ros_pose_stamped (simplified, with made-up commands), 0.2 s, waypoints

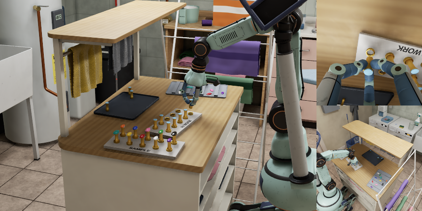R 367 -28 923, 18 -5 -98, 46 89 4, 7, tips 0 -12 146, 10 5 146, -9 5 145. Base. Camera -60 1735 1600, 29 -89 -36, -95 -31 0
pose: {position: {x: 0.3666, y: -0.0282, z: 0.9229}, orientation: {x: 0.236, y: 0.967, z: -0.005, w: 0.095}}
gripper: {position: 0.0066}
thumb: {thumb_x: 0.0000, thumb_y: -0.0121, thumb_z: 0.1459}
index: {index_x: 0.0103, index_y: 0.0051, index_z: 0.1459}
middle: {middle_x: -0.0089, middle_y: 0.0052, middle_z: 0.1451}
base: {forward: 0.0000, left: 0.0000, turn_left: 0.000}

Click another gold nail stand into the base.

pose: {position: {x: 0.3667, y: -0.0282, z: 0.9071}, orientation: {x: 0.236, y: 0.967, z: -0.009, w: 0.092}}
gripper: {position: 0.0000}
thumb: {thumb_x: 0.0000, thumb_y: 0.0040, thumb_z: 0.1369}
index: {index_x: -0.0076, index_y: -0.0090, index_z: 0.1326}
middle: {middle_x: 0.0063, middle_y: -0.0040, middle_z: 0.1350}
